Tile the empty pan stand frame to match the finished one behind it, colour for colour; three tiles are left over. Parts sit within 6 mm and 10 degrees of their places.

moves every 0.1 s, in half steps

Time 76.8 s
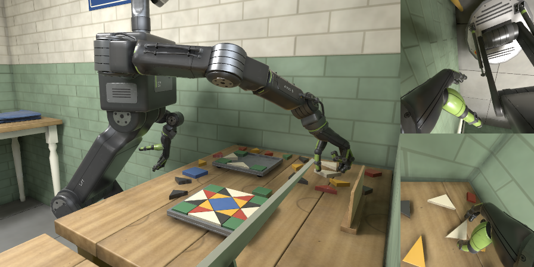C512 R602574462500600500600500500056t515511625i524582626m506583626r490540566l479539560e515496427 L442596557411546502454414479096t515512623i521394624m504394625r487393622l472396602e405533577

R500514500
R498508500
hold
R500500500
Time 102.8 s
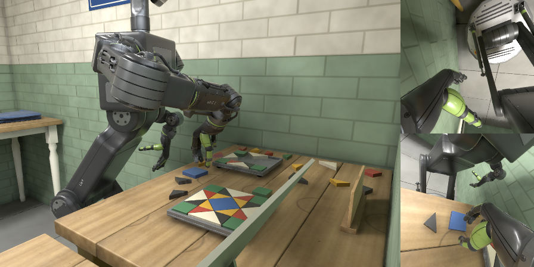C512 R500567457501600501451500587039t515520625i523574625m506574625r490540566l479539560e471504379 L442596557411546502454414479096t515512623i521394624m504394625r487393622l472396602e405533577

R421510439498472502500
R441508456500478502500
R465506473500486502500
R485502487498492500500
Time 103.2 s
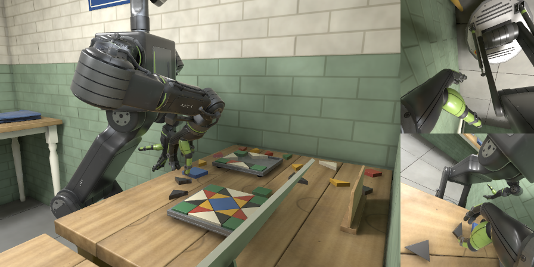C512 R486569446501600501437500578039t515520625i523574625m506574625r490540566l479539560e458503374 L442596557411546502454414479096t515512623i521394624m504394625r487393622l472396602e405533577

R497500495
hold
hold
hold
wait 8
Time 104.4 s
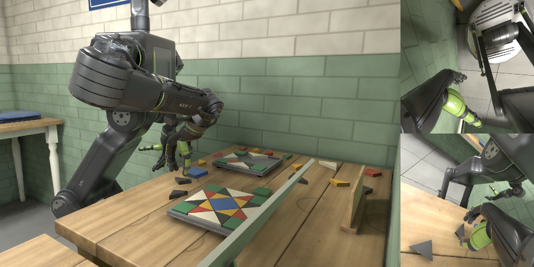C512 R485569445501600500436500577039t515520625i523574625m506574625r490540566l479539560e457503374 L442596557411546502454414479096t515512623i521394624m504394625r487393622l472396602e405533577

R503510503500508502500
R501522504500512502500
R498526502500508500500e498502500
R500522502
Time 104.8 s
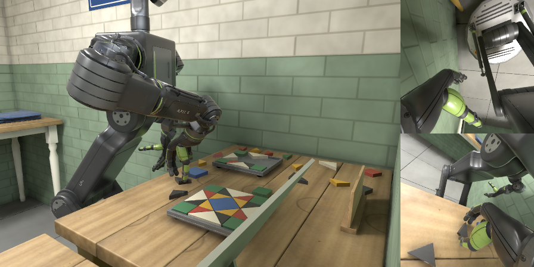C512 R485574446500600500441500580039t515520625i523574625m506574625r490540566l479539560e457504374 L442595557411546502454414479096t515512623i521394624m504394625r487393622l472396602e405533577

R502514502
R502508502
hold
R502500500
Rt500507500i500494500m500494500
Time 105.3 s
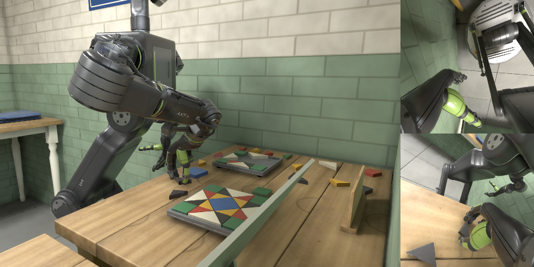C512 R485576446500600500440500580039t515520625i523574625m506574625r490540566l479539560e457504374 L442596557411546502454414479096t515512623i521394624m504394625r487393622l472396602e405533577

Rt500512500i500488500m500489500
Rt500503500i500499500m500499500
Rt500505499i500500499m500499499r500500498l500501498
R502498502r500500497l500500498
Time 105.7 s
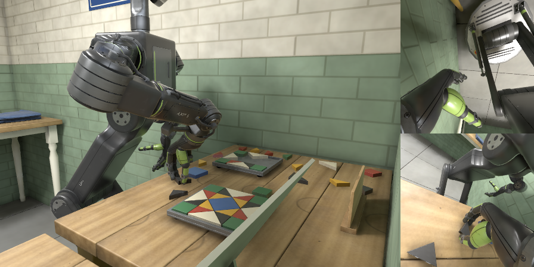C512 R485576446500600500441500580029t515526625i524569625m506570626r490540566l479539559e457504374 L442596557411546502454414479096t515512623i521394624m504394625r487393622l472396602e405533577

R502492502t500506499i500497500m500495499l500500497
R502484502i500496500r500500497l500500498
R505474503
R508468507500498500500r500501498l500501499
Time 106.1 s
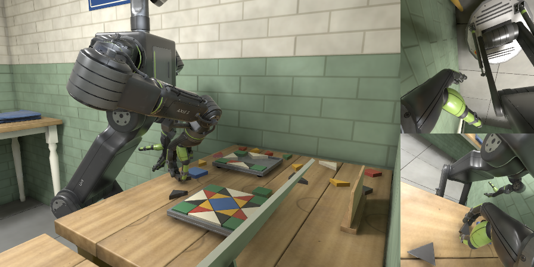C512 R485572446500600500441500580026t515527624i524567625m506568625r490540562l478539556e457503374 L442596557411546502454414479096t515512623i521394624m504394625r487393622l472396602e405533577

R513466512500494500500i499499500
R521468522500492502500
R544480542500482502500
R565494562498472500500
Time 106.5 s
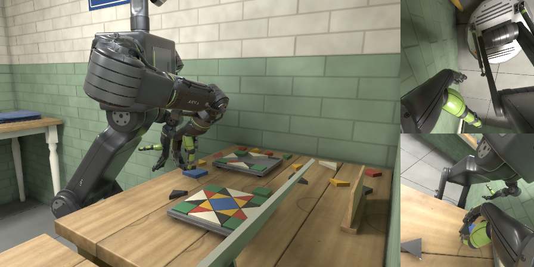C512 R488566449500600501436499577026t515527625i524568625m506568626r490541561l478540556e466503377 L442596557412547502454414479096t515512623i521394624m504394625r487393622l472396602e405533577

R577500573498468500500e627516566
R578500577500466500500e619512578
R578498575500466500500e607510587
R578498575500466498500e597506596
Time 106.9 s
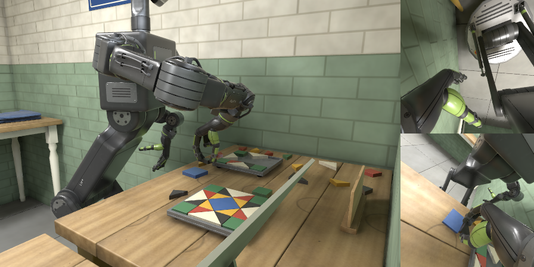C512 R507566467499600500417499556026t515527625i523568625m506568626r490541561l478540556e493506394 L442596557411546502454414479096t515512623i521394624m504394625r487393622l472396602e405533577

R576502576500466498500e586506604
R573506574500468500500e572504605
R563506562500472500500e553502593
R547506545500478498500e537498574
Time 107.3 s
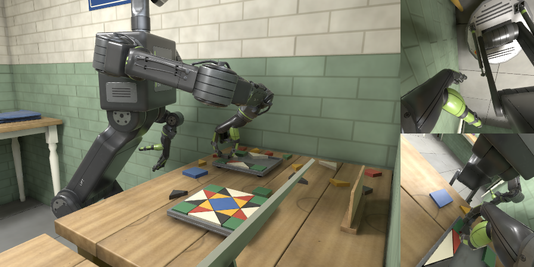C512 R523567483499600500406499534026t515527625i523568625m506568626r490541561l478540556e509508417 L442596557411546502454414479096t515512623i521394624m504394625r487393622l472396602e405533577

R528504525502488498500
R512500510502494498500
R505500503
hold
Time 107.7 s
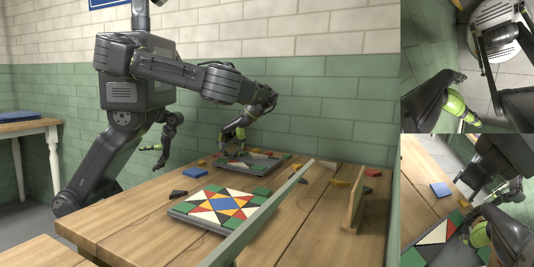C512 R527568487500600500404500528026t515527625i523568625m506568626r490541561l478540556e512507423 L442596557411546502454414479096t515512623i521394624m504394625r487393622l472396602e405533577

hold
hold
R500498498
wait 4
R498498498
hold
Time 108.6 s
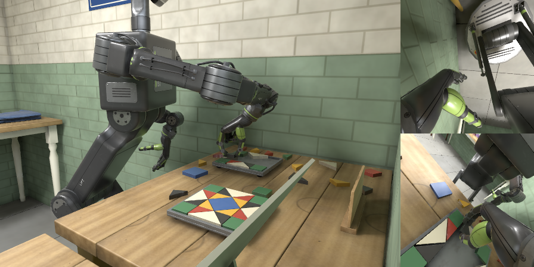C512 R527568487500600500404500528026t515527625i523568625m506568626r490541561l478540556e512507423 L442596557411546502454414479096t515512623i521394624m504394625r487393622l472396602e405533577

hold
R500500498
hold
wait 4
R500498498500506500500
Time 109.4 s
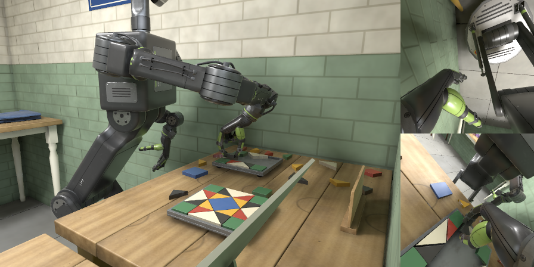C512 R527568487500600500404500529026t515527625i523568625m506568626r490541561l478540556e512507423 L442596557411546502454414479096t515512623i521394624m504394625r487393622l472396602e405533577

R502500498500510500500
R502500498500512500500
R500502498500512500500
R500506498
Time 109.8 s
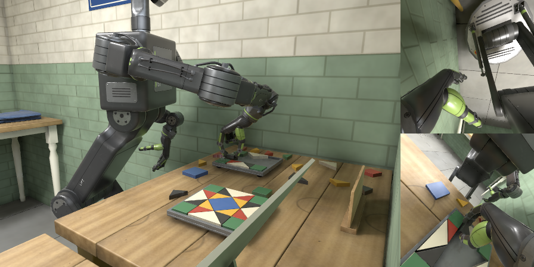C512 R527569487500600500407500537026t515527625i523568625m506568626r490541561l478540556e511508421 L442596557411546502454414479096t515512623i521394624m504394625r487393622l472396602e405533577

R500508498
R500506500
hold
R496500501
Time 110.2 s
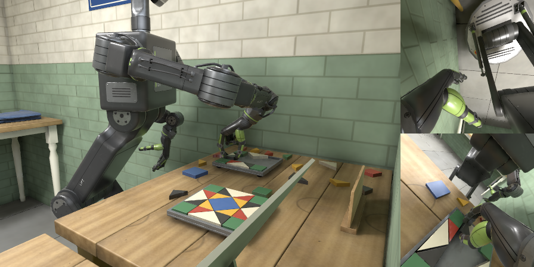C512 R527570487500600500407500537026t515527625i523568625m506568625r490541561l478540556e511509421 L442596557411546502454414479096t515512623i521394624m504394625r487393622l472396602e405533577

R492500500
R490500500
R492500500t500504499m500498499
Rt500501500m500499500
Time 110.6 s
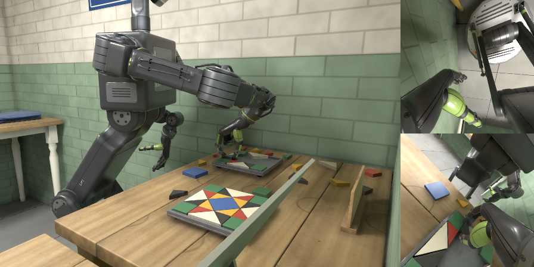C512 R525570487500600500407500537026t515527625i523568625m506568625r490541561l478540556e510509420 L442596557411546502454414479096t515512623i521394624m504394625r487393622l472396602e405533577

R502500498t500499500i500501500m500501500
R505500497t500497500i500504500m500503500
Rt500496500i500505500m500505500
R504500499t500496500
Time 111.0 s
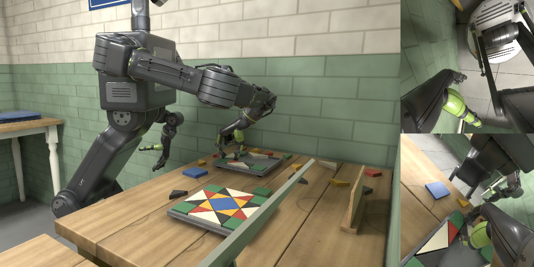C512 R526570487500600500407500537032t515524625i523570625m506571625r490541561l478540556e510509420 L442596557411546502454414479096t515512623i521394624m504394625r487393622l472396602e405533577

Rt500494500i500506500m500506500r500500501
Rt500494500i500508500m500507500r500500502l500500502
Ri500508500m500507500
Rm501505500r500500502
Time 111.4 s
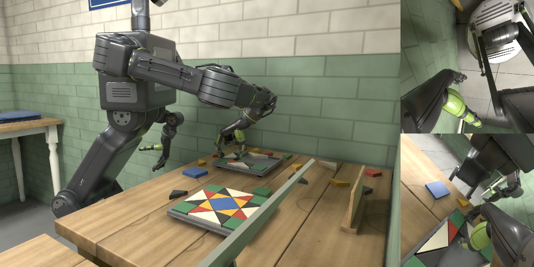C512 R526570487500600500407500537047t515517625i523579625m506579625r490541563l478540557e511509420 L442596557411546502454414479096t515512623i521394624m504394625r487393622l472396602e405533577

Rm501500500r500500502l500500502
Rm500498500
Rm500497500r500500502l501500501
Ri501500500r500499501
Rm500499500r500499501l501499501
Ri500499500
Ri500498500
R500498498
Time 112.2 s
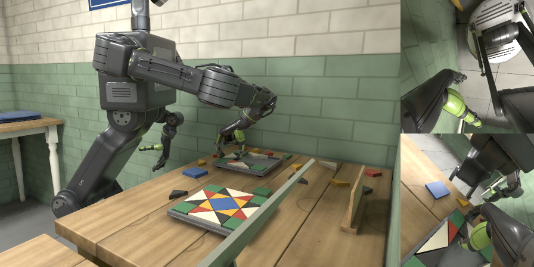C512 R526570487500600500407500537047t515517625i524579625m506577625r490540566l479539560e511509420 L442596557411546502454414479096t515512623i521394624m504394625r487393622l472396602e405533577

R500490498
R500484498t500505500i500495500m500495500
R497484497
R494486493500502500500t500505500i500495500m500495500
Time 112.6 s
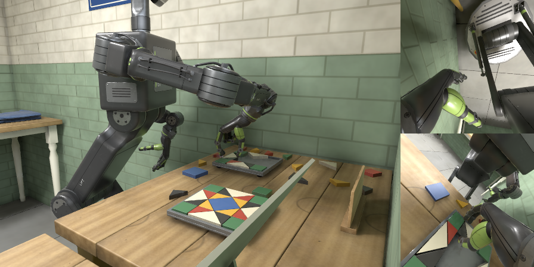C512 R526568487500600500407500537042t515519625i524576625m506574625r490540566l479539560e510508419 L442596557411546502454414479096t515512623i521394624m504394625r487393622l472396602e405533577

R491490486500504500500t500501500i500499500m500499500
R484496475500508500500t500505499i499498500m500497500r500500499l500500499
R466500446500514500500t500501500i500498500m500499500r500501500l500501500e468492435
R448500419500520500500t500504499i500498500m500498500l500500499
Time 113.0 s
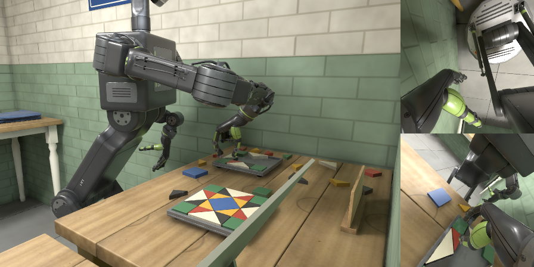C512 R521567480500600500410500543032t515524624i523572625m506570625r490540566l479539559e506507411 L442596557411546502454414479096t515512623i521394624m504394625r487393622l472396602e405533577

R438498405500524500500t500499500m500501500r500500501l500500501
R436498403500526502500
R438500403500526502500m500501500e400488405
R438500405500526502500e391482415
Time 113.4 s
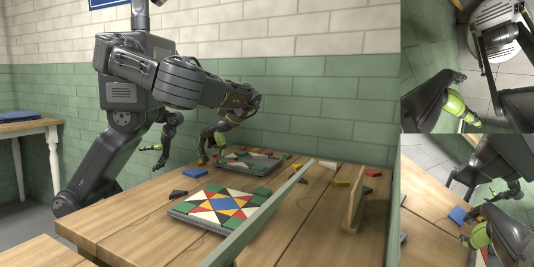C512 R508567458500600500420500560033t515523624i524571625m506571625r490540567l479539560e487505388 L442595557411546502454414479096t515512623i521394624m504394625r487393622l472396602e405533577

R438500405500526502500e381478424
R436500405500526500500
R438504405500526500500
R441508406498524502500
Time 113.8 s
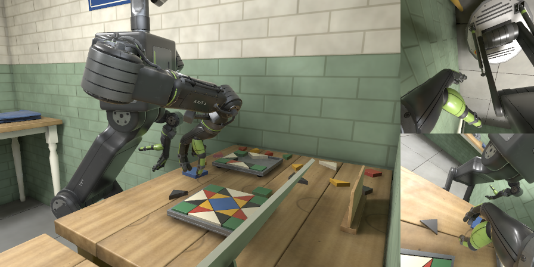C512 R493567437501600501433500575033t515523624i524571625m506571625r490540567l479539560e458501374 L442596557411546502454414479096t515512623i521394624m504394625r487393622l472396602e405533577

R450510423498520502500
R463506445500516502500
R481504467500510502500
R492502483498504500500
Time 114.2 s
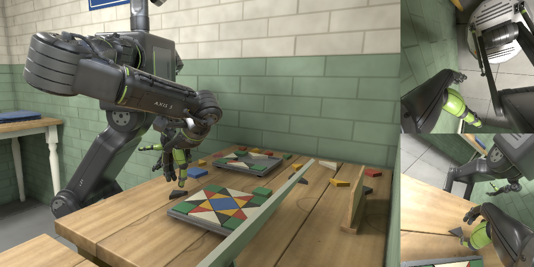C512 R484569423500600501443499582033t515523624i524571625m506571625r490540567l479539560e441497371 L441595557411547502454414479096t515512623i521394624m504394625r487393622l472396602e405533577

hold
R502500500
hold
hold
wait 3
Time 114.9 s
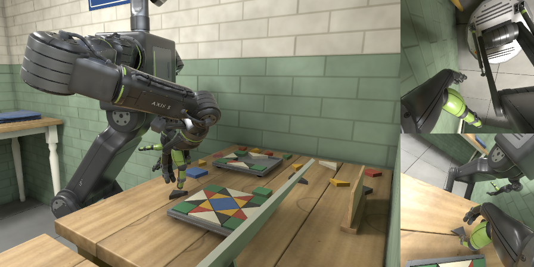C512 R484569422500600500443500583033t515523624i524571625m506571625r490540567l479539560e440497371 L442596557411546502454414479096t515512623i521394624m504394625r487393622l472396602e405533577

R505498503
hold
R503498503
hold
hold
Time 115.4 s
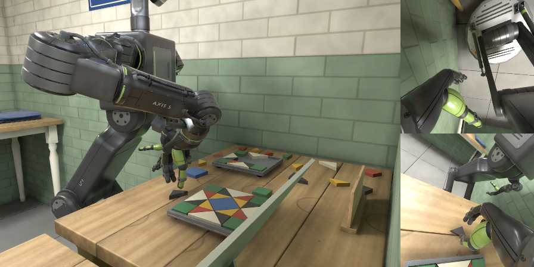C512 R484569423500600500443500582033t515523624i524571625m506571625r490540567l479539560e440497371 L442596557411546502454414479096t515512623i521394624m504394625r487393622l472396602e405533577

hold
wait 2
R504510499
R504522499
R502526502
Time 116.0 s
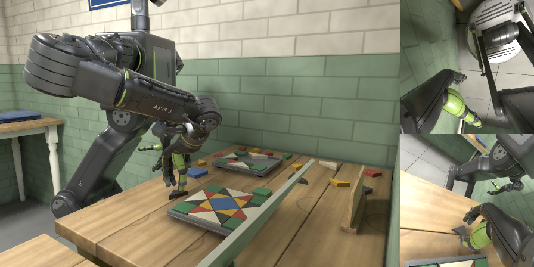C512 R484572423500600500443500582033t515523624i524571625m506571625r490540567l479539560e441498371 L442596557411546502454414479096t515512623i521394624m504394625r487393622l472396602e405533577

R502522502
R502514500
R502508502t500504500i500496500m500495500
hold
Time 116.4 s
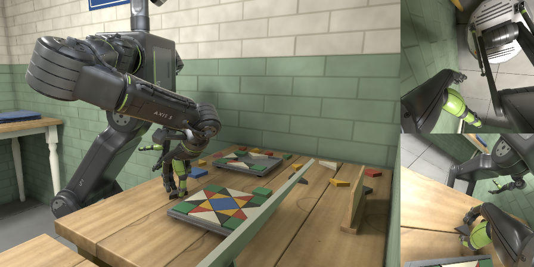C512 R484576423500600500443500582029t515525624i524569625m506569625r490540567l479539560e442499371 L442596557411546502454414479096t515512623i521394624m504394625r487393622l472396602e405533577

Rt500504500i500495500m500495500
Rt500504500i500495500m500495500
Ri500495500m500495500
Rt500504500i500495500m500495500
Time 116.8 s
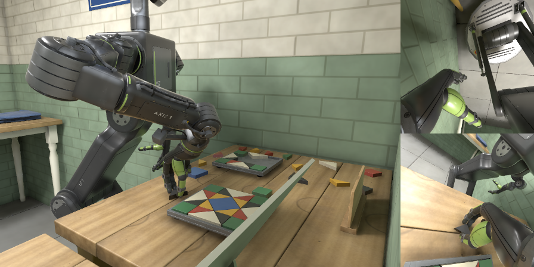C512 R484576423500600500443500582021t515528624i524564625m506564626r490540567l479539560e442499371 L442596557411546502454414479096t515512623i521394624m504394625r487393622l472396602e405533577

Rt500499500i500495500m500500499
Ri500497500m500501499
Rt500505499i499499500m500497499r500500499l500500499
Rt501511498i499498499m500494499r500500497l501500497
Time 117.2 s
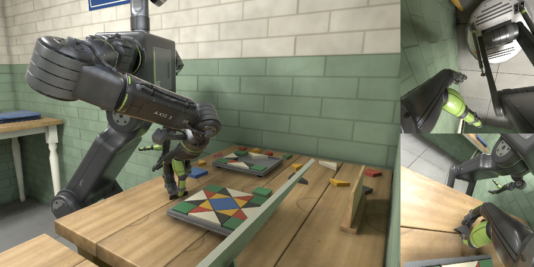C512 R484576423500600500443500582019t515528624i524561626m506563625r490540566l479539560e442499371 L442596557411546502454414479096t515512623i521394624m504394625r487393622l472396602e405533577

Rt500507498i499500499m500496499
R502492502t500507498i500498499r500500497l501500497
R502484502t500508498i500497499m500496498r500500497l500500497
R505474505500498500500r500500497
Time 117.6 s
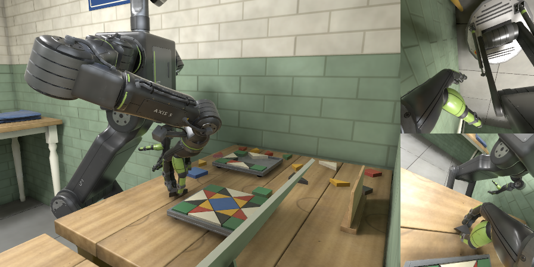C512 R484573423500600500443500582018t515529624i524562625m507563625r490540562l479539556e441499371 L442596557411546502454414479096t515512623i521394624m504394625r487393622l472396602e405533577

R508468508500496500500m499495498r500500497l500500498
R512466516500494500500r500500497l501501498
R522468528500488502500l501501498
R543480554500476502500r500501498l500501498e586506510
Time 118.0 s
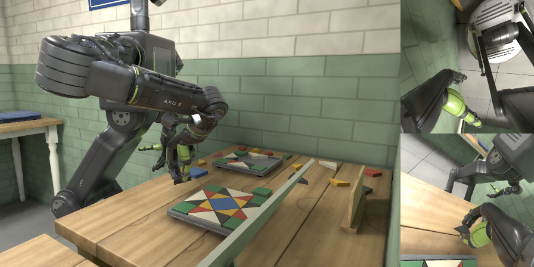C512 R488566428500600501437500578018t515529624i524562625m506562625r491540559l479540553e445498372 L441596557412547502454414479096t515512623i521394624m504394625r487393622l472396602e405533577

R565492580498466500500e628520525
R576498596498460500500e649526545
R579500599500458500500r499501498l500501499e649524566
R577498600500458500500e641518582
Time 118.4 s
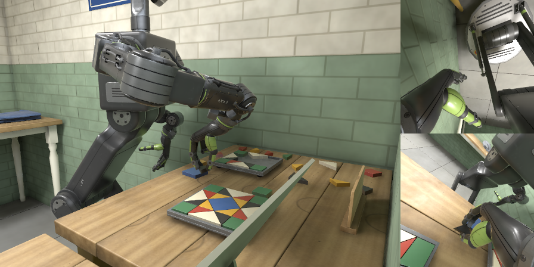C512 R505566448499600500416500555018t515529624i524562625m506562625r490541557l479541552e477503381 L442595557411546502454414479096t515512623i521394624m504394625r487393622l472396602e405533577

R577498600500458500500t500509498i499496499m500494499e630516597
R577500600500458498500t500510497m500494498r500502499e618510609
R576498602502458498500i499495499e604506621
R576498602502456500500t500511497e590502632
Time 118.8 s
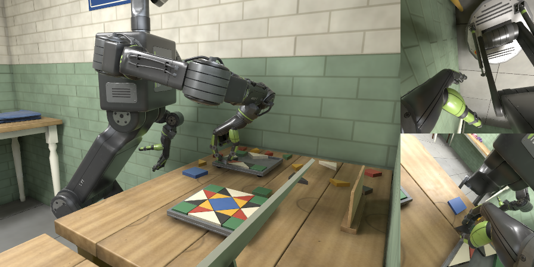C512 R521566471499600500403499525017t515530624i524561625m506562625r490543556l478541551e503505405 L442596557411546502454414479096t515512623i521394624m504394625r487393622l472396602e405533577

R577498600500456500500i499495498
R577502600500458498500
R575506598502460498500
R561508581500466498500
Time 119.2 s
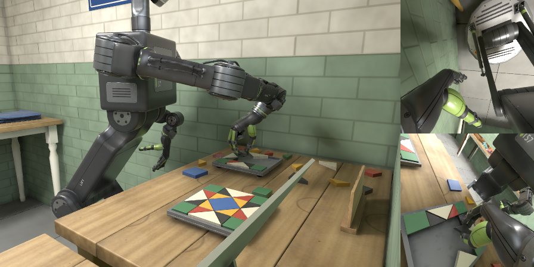C512 R538567493499600500400499494017t515530624i524561625m506562625r490543556l478541551e517506439 L442596557411546502454414479096t515512623i521394624m504394625r487393622l472396602e405533577

R546506560500474498500
R528504535502484498500
R513502514502492498500
R504500501500496498500t500508498i499497499
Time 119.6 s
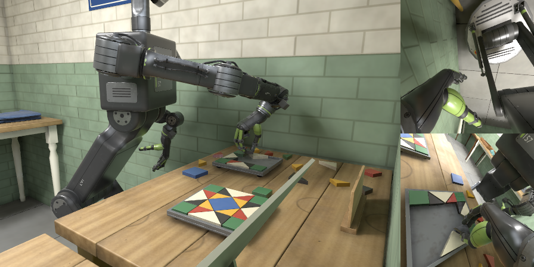C512 R543568500499600500401499483017t515530624i524561625m506562625r490543556l478541551e517506456 L442596557411546502454414479096t515512623i521394624m504394625r487393622l472396602e405533577

R502500498t500507498m501495498
R502500498500500498500
hold
hold
hold
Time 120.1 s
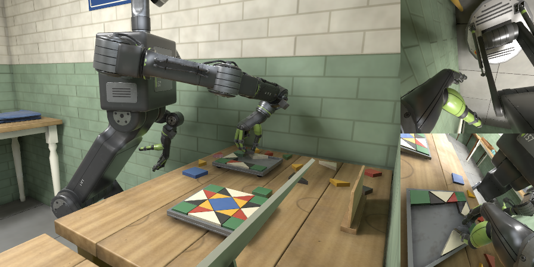C512 R543568500500600500402500483018t515529624i524561625m507562625r490543556l478541551e517506457 L442596557411546502454414479096t515512623i521394624m504394625r487393622l472396602e405533577

hold
hold
R497498495
hold
hold
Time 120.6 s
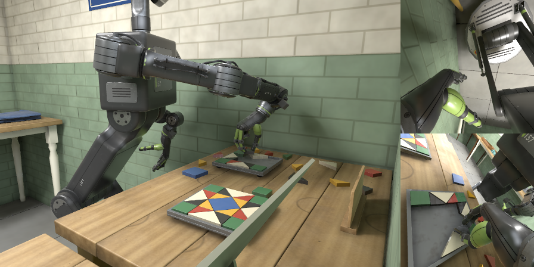C512 R543568499500600500402500483018t515529624i524561625m507562625r490543556l478541551e517506456 L442596557411546502454414479096t515512623i521394624m504394625r487393622l472396602e405533577

hold
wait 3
R498500498500496500500e500494502
R496502499500494500500e500494502
R496506499
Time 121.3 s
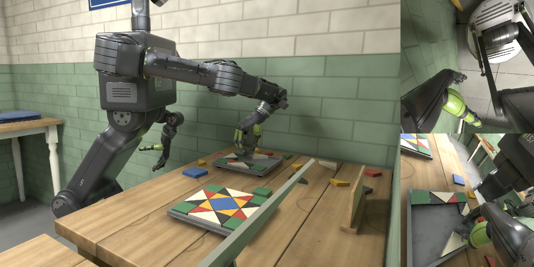C512 R543568499500600499402500481018t515529624i524561625m507562625r490543556l478541551e517505456 L442596557411546502454414479096t515512623i521394624m504394625r487393622l472396602e405533577

R498510498i500498500
hold
R502502500
R500500502
